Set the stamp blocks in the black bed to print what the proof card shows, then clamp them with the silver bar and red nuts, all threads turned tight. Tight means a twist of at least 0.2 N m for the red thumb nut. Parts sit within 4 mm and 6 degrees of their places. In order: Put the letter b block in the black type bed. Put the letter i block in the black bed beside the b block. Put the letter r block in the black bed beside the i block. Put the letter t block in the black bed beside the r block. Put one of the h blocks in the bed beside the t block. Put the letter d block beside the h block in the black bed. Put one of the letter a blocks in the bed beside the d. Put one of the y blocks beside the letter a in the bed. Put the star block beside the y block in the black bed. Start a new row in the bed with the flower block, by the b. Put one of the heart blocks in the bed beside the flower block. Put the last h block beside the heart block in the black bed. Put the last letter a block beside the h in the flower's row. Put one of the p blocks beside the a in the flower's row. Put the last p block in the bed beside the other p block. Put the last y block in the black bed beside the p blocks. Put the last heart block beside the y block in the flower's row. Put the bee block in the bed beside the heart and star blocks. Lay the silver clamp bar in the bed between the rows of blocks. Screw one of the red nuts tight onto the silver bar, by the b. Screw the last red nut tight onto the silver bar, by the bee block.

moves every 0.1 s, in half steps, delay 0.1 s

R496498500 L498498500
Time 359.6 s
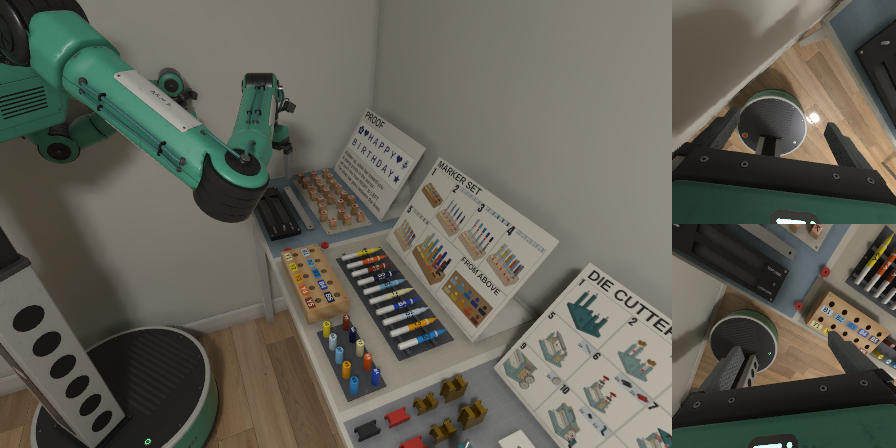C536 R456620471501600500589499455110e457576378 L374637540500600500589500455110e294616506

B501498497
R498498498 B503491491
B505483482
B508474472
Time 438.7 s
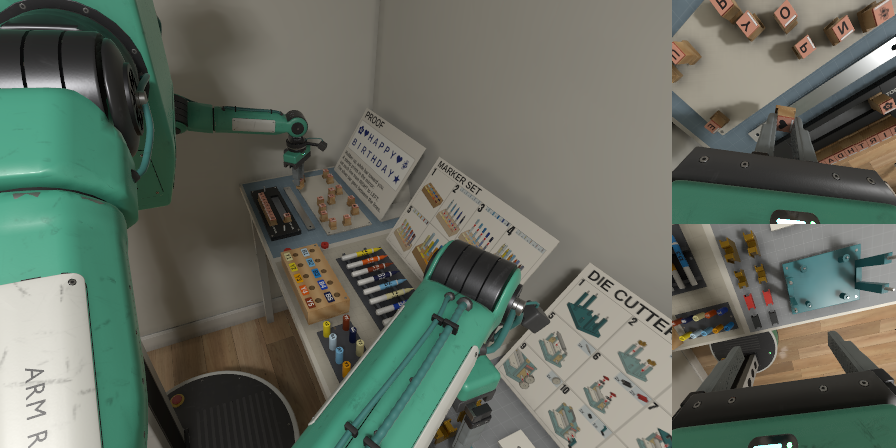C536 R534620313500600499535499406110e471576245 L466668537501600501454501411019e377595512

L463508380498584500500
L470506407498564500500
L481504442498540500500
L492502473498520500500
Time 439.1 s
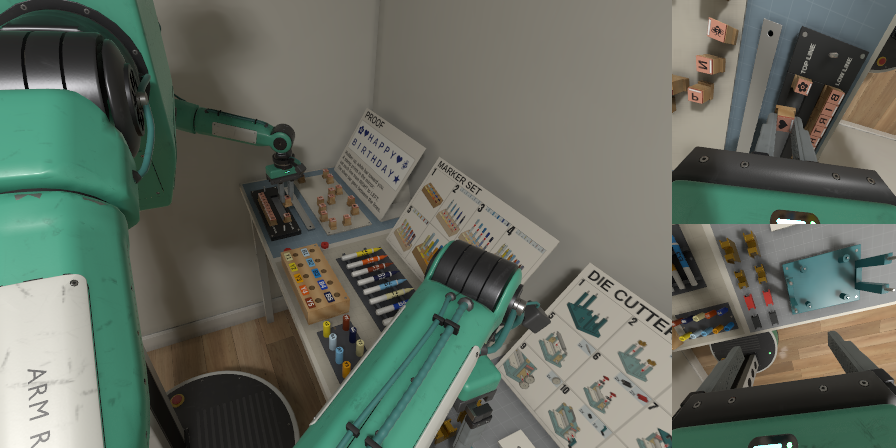C536 R534620313500600499535499406110e471576245 L459669512500600501412500452019e368592513

L497500492
hold
hold
L498522500
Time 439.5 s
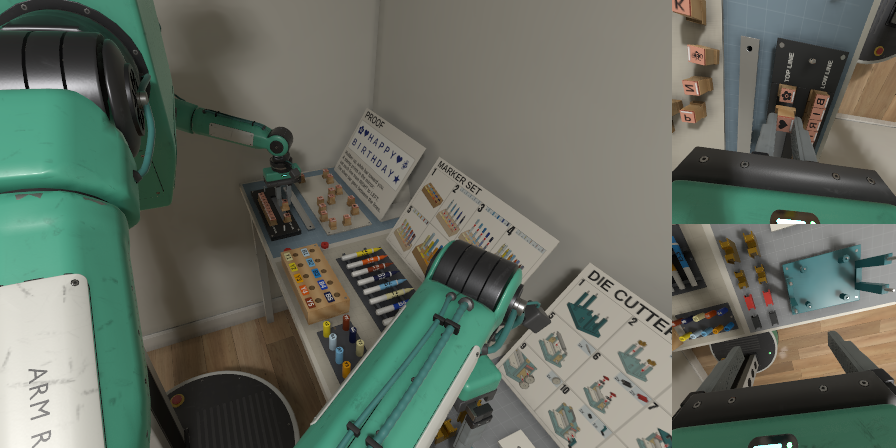C536 R534620313500600499535499406110e471576245 L458669509500600500408500460019e368591513

L498544500
L500542500
L500530502
L498518500
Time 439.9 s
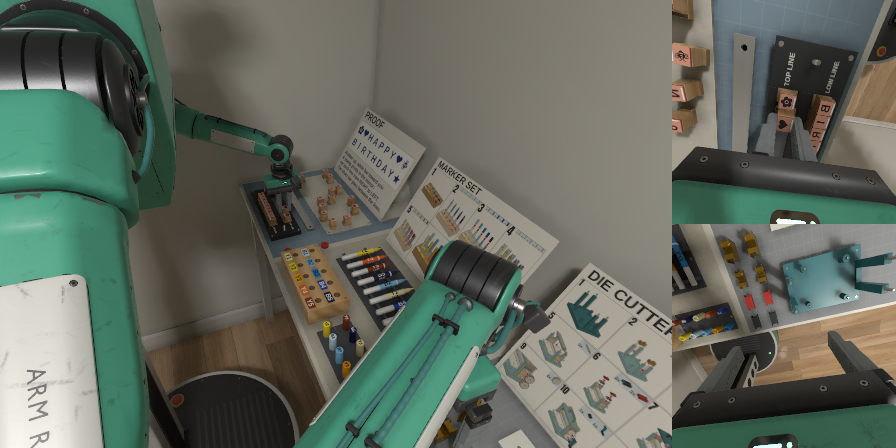C536 R534620313500600499535499406110e471576245 L458677509500600500408500460019e369594511

L498512500
L500506498
L502500496
L502500496
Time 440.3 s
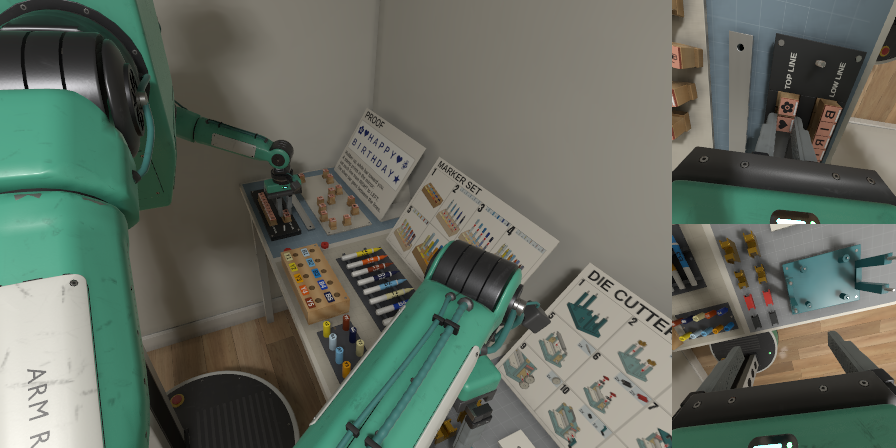C536 R534620313500600499535499406110e471576245 L458680509500600500408500460019e370595510

L502500498500500498500
hold
hold
L500500498500500500510
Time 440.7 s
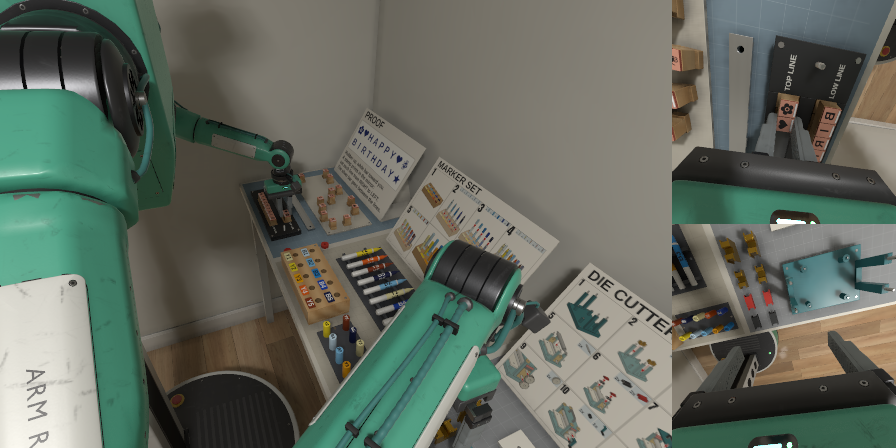C536 R534620313500600499535499406110e471576245 L458680508500600500408500460019e370595510

hold
hold
hold
L498482500
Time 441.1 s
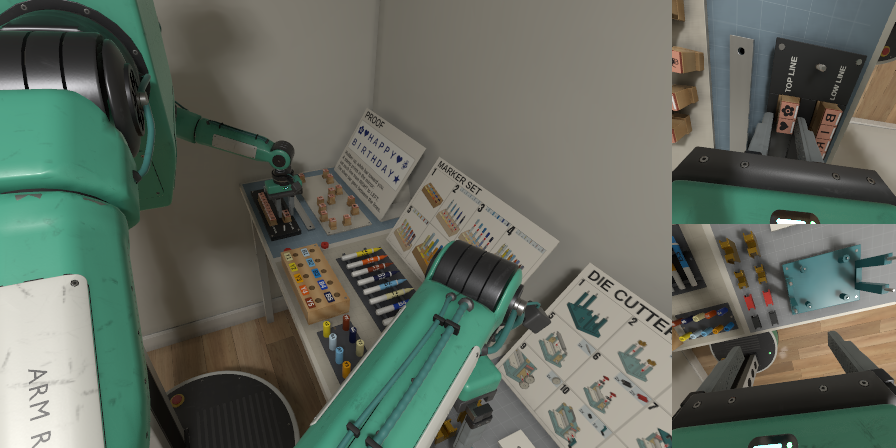C536 R534620313500600499535499406110e471576245 L459680508500600500408500460029e370595510

L498456500
L508452505500500498503
L523472510
L550488521500498500500e547520494
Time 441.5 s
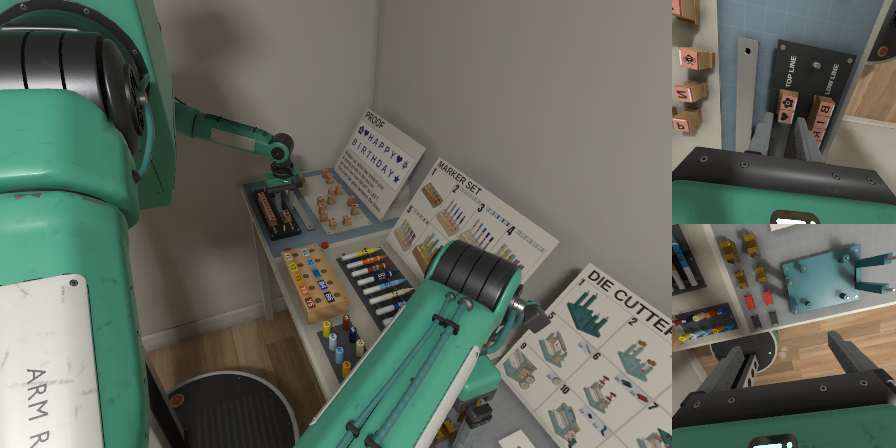C536 R534620313500600499535499406110e471576245 L460672509501600500408501460032e371593512

L582490531e575532491
L599490539500498500500
L603492541500496500500
L603494539
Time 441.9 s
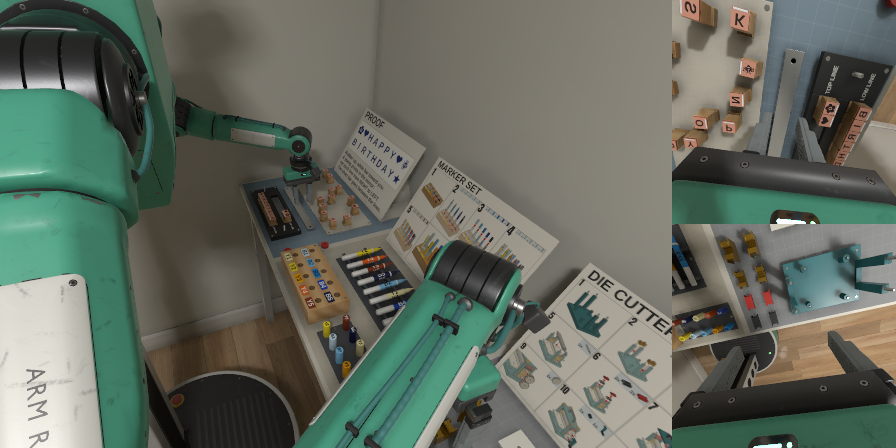C536 R534620313500600499535499406110e471576245 L479671516500600500409500458032e390599511

L603498539502498500500
L603502541502496498500
L603506541
L587508536
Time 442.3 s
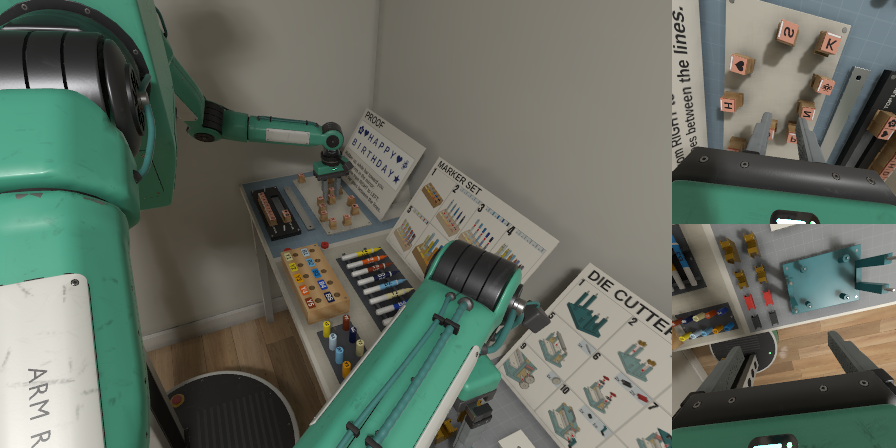C536 R534620313500600499535499406110e471576245 L499671524500600499410500456032e408600509

L562506524502498500500
L533504513
L509500507
hold
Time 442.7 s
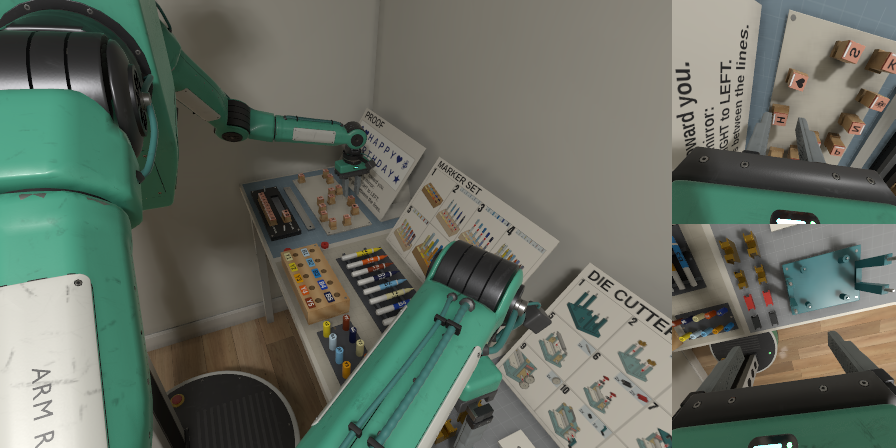C536 R534620313500600499535499406110e471575245 L514673529499600500410499455032e425598506

L496500500500500498500
L498500500
L498512502
L500534504
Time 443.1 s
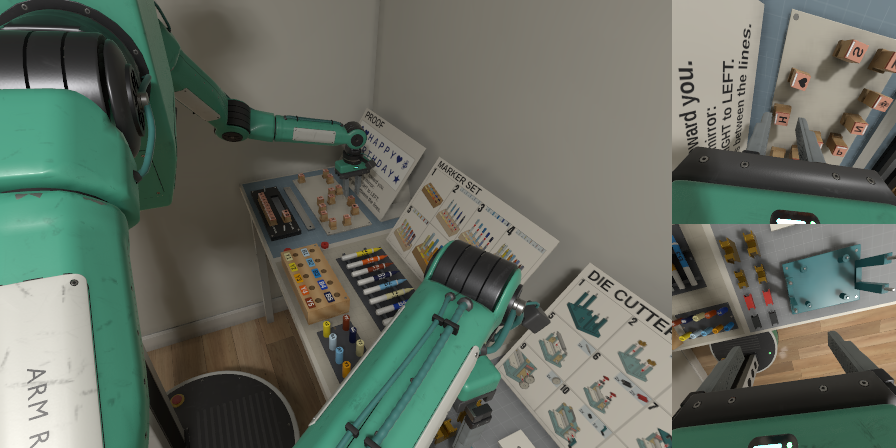C536 R534620313500600499535499406110e471576245 L514673529500600500410500455032e425598506

L500538502
L498524502
L498508502
hold
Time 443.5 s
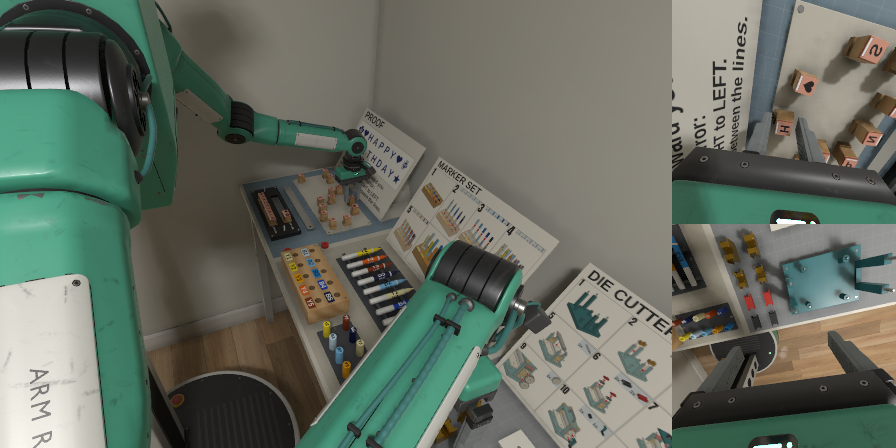C536 R534620313500600499535499406110e471576245 L514680530500600500410500455032e428599504

L498498500500500500468
hold
hold
hold
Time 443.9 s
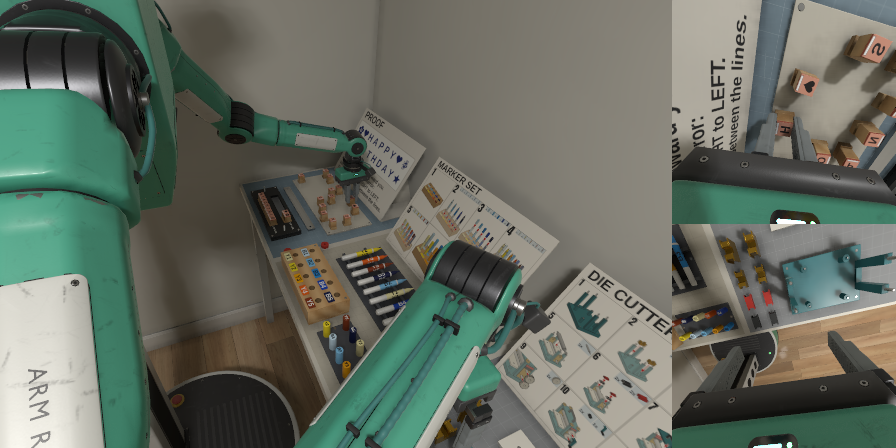C536 R534620313500600499535499406110e471576245 L514680530500600500410500455019e428599504

L498490500
L498474500
L496458500
L496450500
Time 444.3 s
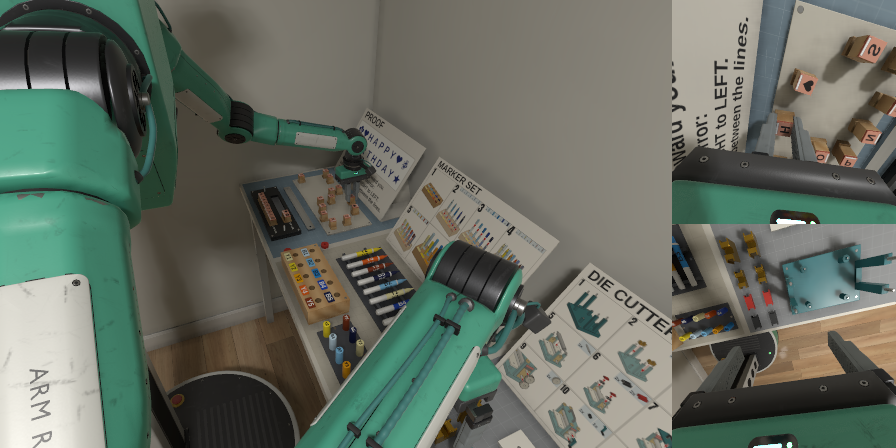C536 R534620313500600499535499406110e471576245 L514676530500600500410500456019e426598505

L490458497500490500500
L480478494500474500500
L465492491500450500500
L447494485500420500500
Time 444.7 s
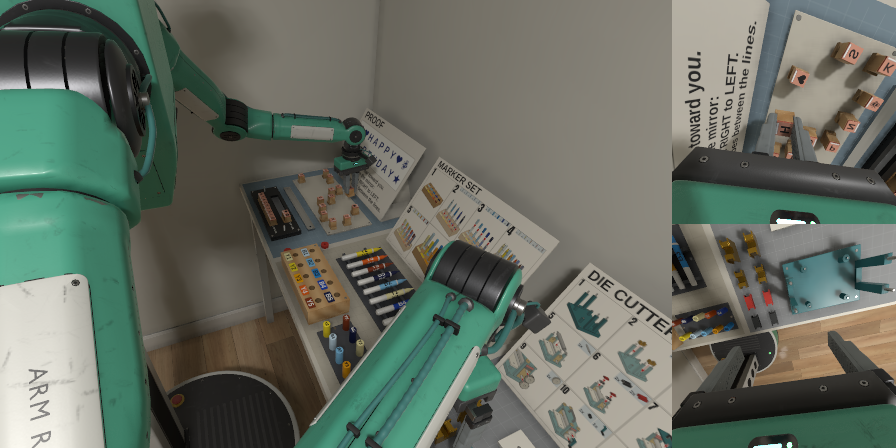C536 R534620313500600499535499406110e471576245 L512669529500600500415500447019e422598507

L436494480500402500500
L432494480500398500500e437538468
L432494480500398500500e439538458
L432496480500398500500e444536455
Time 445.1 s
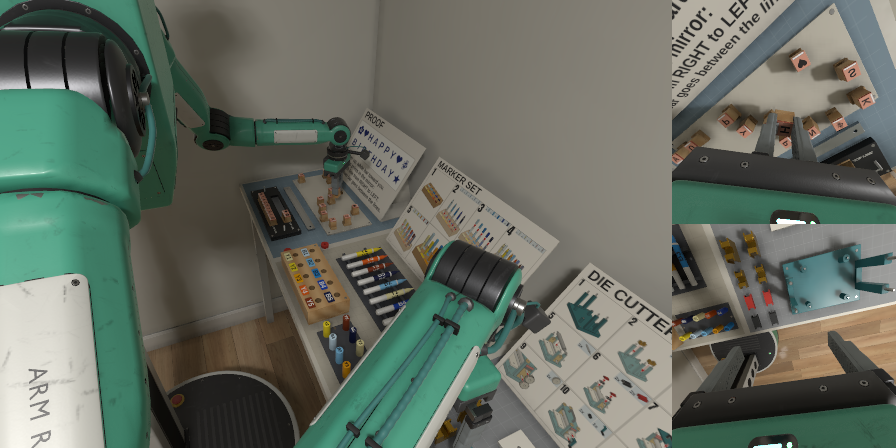C536 R534620313500600499535499406110e471576245 L497668525501600500478500403019e405607500

L431498482500396500500e446536449
L431498482500396500500e451536439
L433498482500396500500
L434500480500398502500
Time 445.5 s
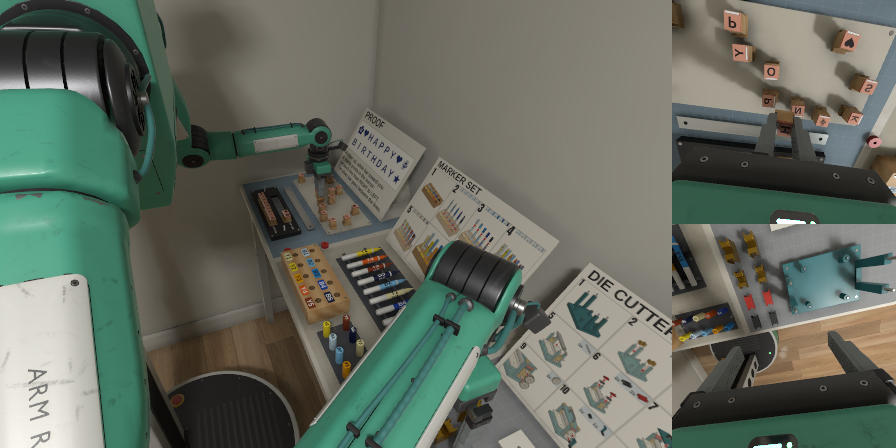C536 R534620313500600499535499406110e471575245 L482668521501600500554500416019e393615487

L434502480500398502500
L433502482500398500500
L431504482500396500500
L433504482500396500500
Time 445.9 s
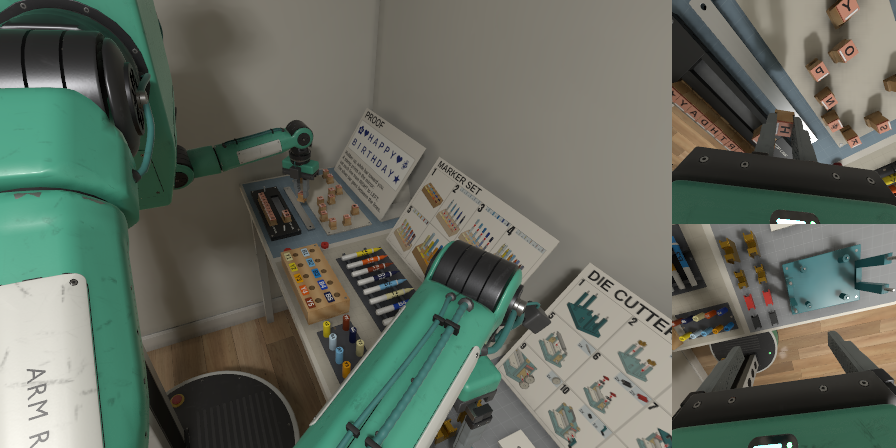C536 R534620313500600499535499406110e471575245 L467668517500600500598500480019e386622468

L443504485500412500500
L459504490502438500500
L476502494502464502500
L490502499500486502500
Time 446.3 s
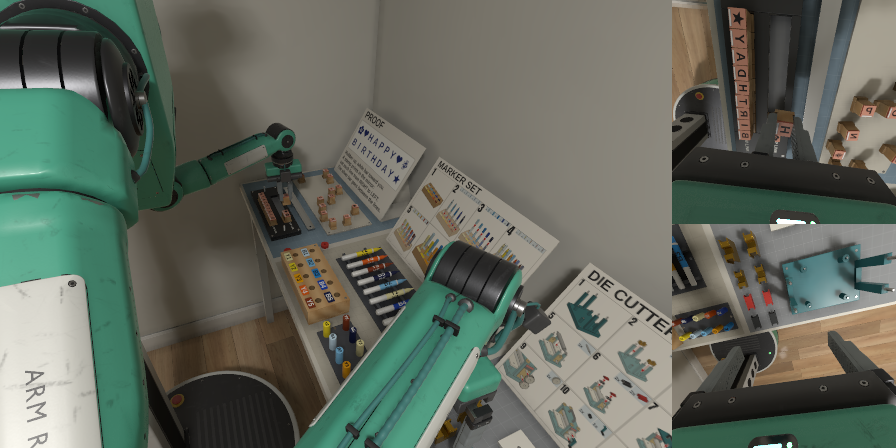C536 R534620313500600499535499406110e471576245 L456669513500600500593500537019e385624453

hold
hold
L498498500
L496502496
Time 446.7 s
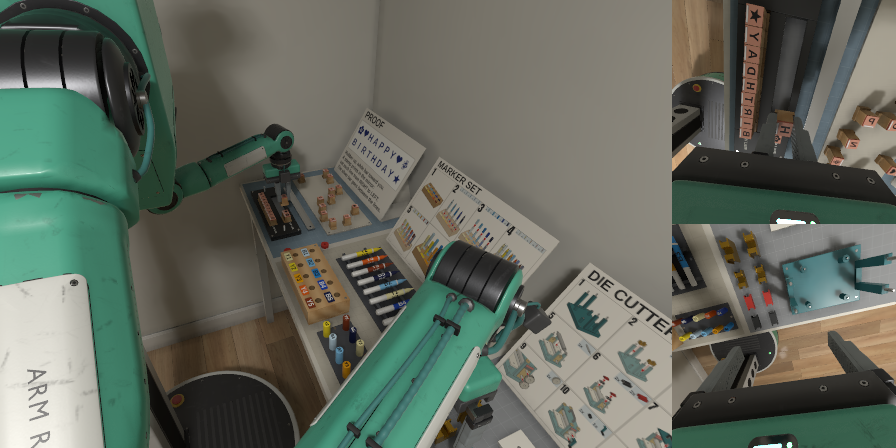C536 R534620313500600499535499406110e471576245 L456670513499600500592501540019e386624453

L493510491
L493520491500500498500
L496532496
L498536500
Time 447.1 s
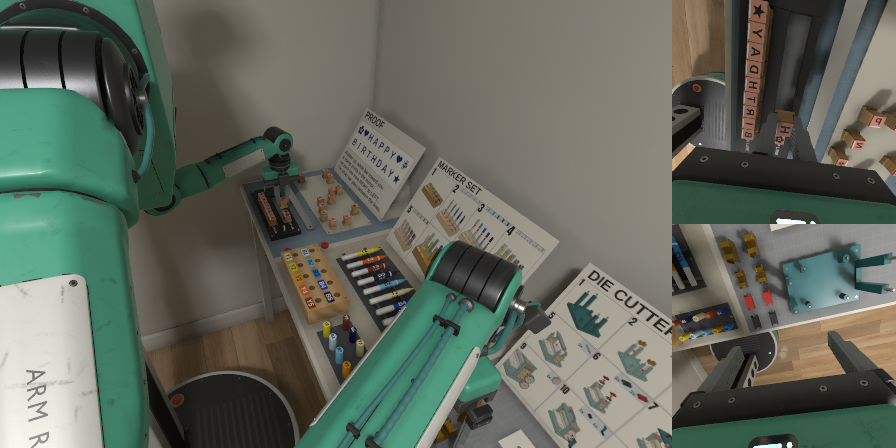C536 R534620313500600499535499406110e471576245 L455673512500600500592500540019e384624451

L500532500
L500524500
L498516500
L498508500
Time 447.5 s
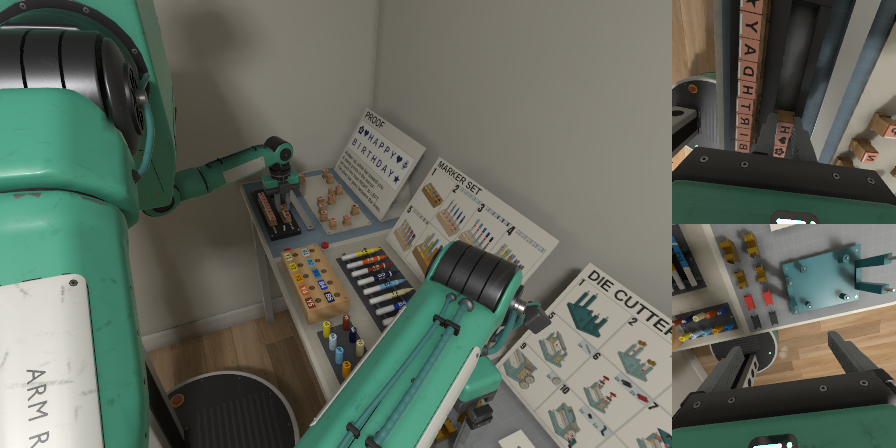C536 R534620313500600499535499406110e471576245 L455679512500600500592500540019e385624451

L500502496
L502500496
hold
hold
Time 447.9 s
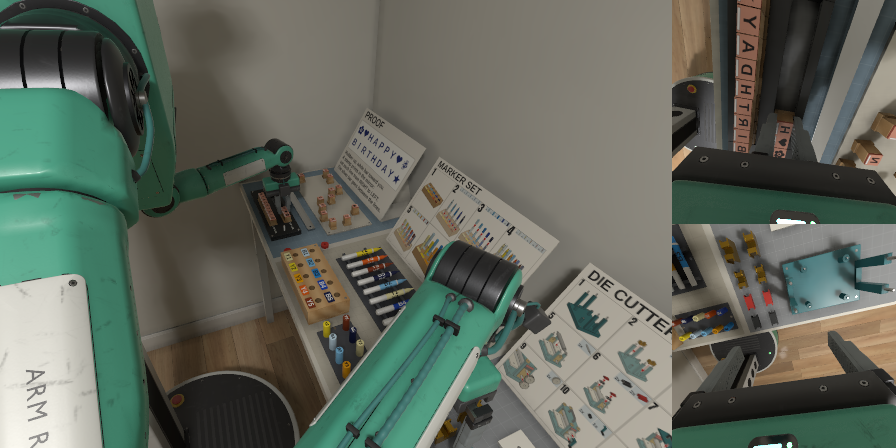C536 R534620313500600499535499406110e471576245 L455680511499600500592500540019e385625450

L500500500500500500510
hold
hold
hold
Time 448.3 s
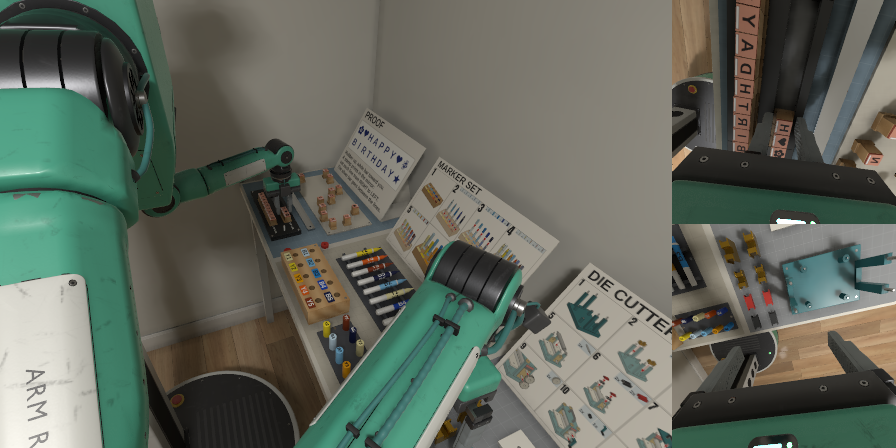C536 R534620313500600499535499406110e471576245 L456681511499600500592501540029e385625450

L496482500
L496452500
L503448510500500498503
L511472529
